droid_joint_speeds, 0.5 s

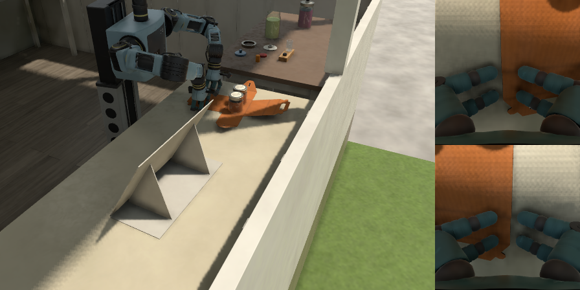R joints 99 28 -119 126 -101 53 13, 321 -18 -4, 2 22 -97, -7 -97 -22, 22, tips 19 -19 109, 19 19 108, -19 19 108, -19 -20 109. L joints 58 58 -78 132 -109 77 -23, 332 123 -4, -1 -22 -97, -8 -97 22, 22, tips 19 20 109, 19 -19 108, -19 -19 108, -19 20 109. Torso joints 625. Base. Camera 780 -1515 905, -20 79 -58, 97 25 1

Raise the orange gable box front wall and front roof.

[-0.06, 0.08, 0.02, 0.04, -0.10, -0.15, 0.03, 0.79, 0.000, 0.000, 0.000, 0.000, 0.002, 0.000, 0.000, 0.000, 0.000, 0.000, 0.000, 0.000, -0.07, 0.07, 0.05, 0.02, 0.08, -0.19, -0.08, 0.78, 0.000, 0.000, 0.000, 0.000, -0.004, 0.004, 0.000, -0.002, 0.002, 0.000, 0.000, 0.000, 0.000, 0.000, 0.000, 0.000]
